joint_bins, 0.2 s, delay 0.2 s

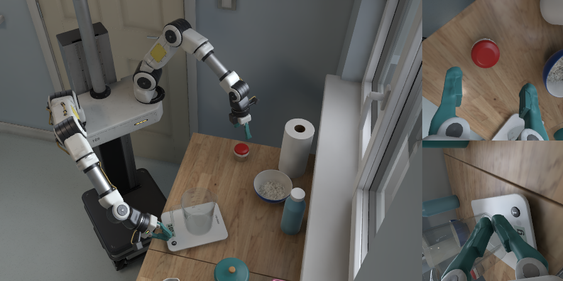R joints 12 63 19 66 57 34 -27, 682 -62 78, 50 64 -59, -16 -60 -79, 0. L joints 49 25 25 99 -13 50 -112, 456 394 163, 12 7 -99, 99 -5 12, 72. Torso joints 679. Camera 1492 -376 1464, -59 35 -73, 51 86 0

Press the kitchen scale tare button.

125 134 128 122 128 126 128 0 128 128 128 128 128 128 128 255 128
